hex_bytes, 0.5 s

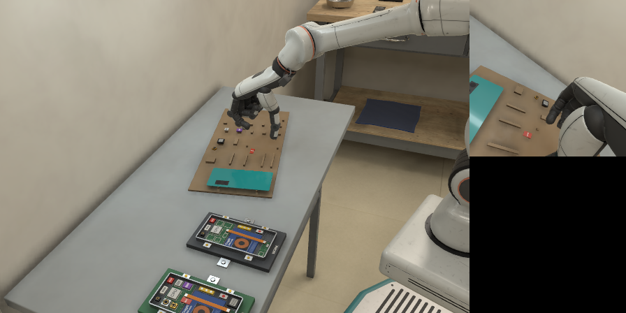R 18 636 1043, -1 100 -3, -92 0 39, 46, tips 21 6 176, 25 85 157, 9 62 105, -14 57 94, -30 55 85. Base. Camera 706, -3 57 82, 100 5 0

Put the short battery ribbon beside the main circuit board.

82B7FF8268087A47DDC528068967DF800800800800800800800800800800800800800800800
